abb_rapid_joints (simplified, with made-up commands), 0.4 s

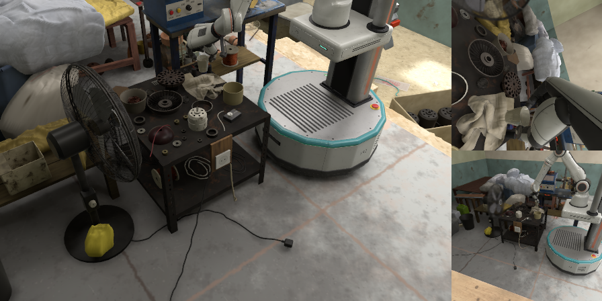R joints 6 36 115 112 -52 -69, 552 -222 569, -33 -37 -87, 73 -69 2, 27, tips 21 33 177, 21 100 178, 9 62 95, -14 59 84, -31 58 76. Torso joints 296. Camera 1324 1106 1447, -41 -61 -68, -84 55 1
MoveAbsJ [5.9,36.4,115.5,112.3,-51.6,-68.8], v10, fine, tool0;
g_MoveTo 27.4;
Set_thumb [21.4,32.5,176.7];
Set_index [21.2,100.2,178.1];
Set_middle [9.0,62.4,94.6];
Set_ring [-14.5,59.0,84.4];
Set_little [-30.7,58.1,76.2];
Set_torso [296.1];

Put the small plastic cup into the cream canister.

MoveAbsJ [-5.5,33.5,122.0,120.6,-56.5,-62.0], v300, fine, tool0;
g_MoveTo 12.0;
Set_thumb [22.0,38.6,175.8];
Set_index [22.5,94.4,177.2];
Set_middle [8.9,61.6,95.1];
Set_ring [-14.8,59.4,84.3];
Set_little [-30.0,58.0,75.9];
